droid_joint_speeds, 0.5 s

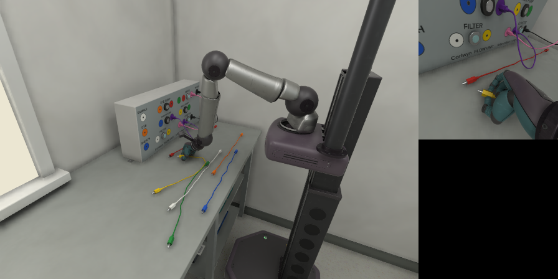R joints -23 71 -16 103 36 -29 52, 582 12 835, 38 23 -90, 53 -85 1, 1, tips 18 36 105, 18 59 107, 6 45 62, -10 43 56, -22 42 51. Torso joints 817. Base. Camera 74 862 1455, 34 -82 -45, -92 -40 4

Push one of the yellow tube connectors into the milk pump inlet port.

[0.01, -0.34, 0.31, 0.20, 0.23, -0.27, -0.12, 1.00, -0.002, -0.014, 0.013, -0.002, 0.011, 0.013, 0.000, 0.000, -0.004, 0.001, 0.003, -0.005, -0.002, 0.004, -0.003, 0.000, 0.000, 0.000, 0.000]
